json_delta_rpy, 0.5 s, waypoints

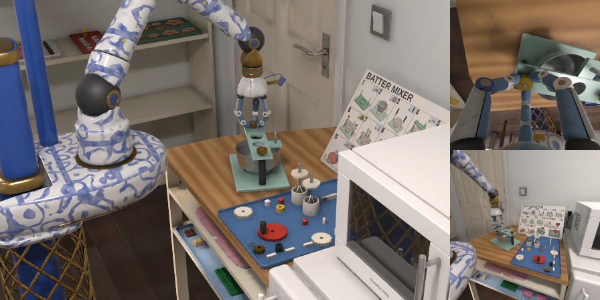R 521 58 924, 0 -1 -100, -59 -81 1, 22, tips 0 -18 146, 17 7 146, -16 11 146. Base. Camera -266 -1564 1753, 35 82 -45, 91 -41 -4

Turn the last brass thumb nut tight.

{"arm": {"position": {"x": -1.9, "y": 0.0, "z": 0.8}, "rotation": {"roll": 0.0, "pitch": -0.1, "yaw": -3.2}, "grip": 0.05, "thumb": {"thumb_x": 1.0, "thumb_y": 19.0, "thumb_z": -9.0}, "index": {"index_x": -33.0, "index_y": 1.0, "index_z": -18.0}, "middle": {"middle_x": 18.7, "middle_y": -28.2, "middle_z": -18.9}}}
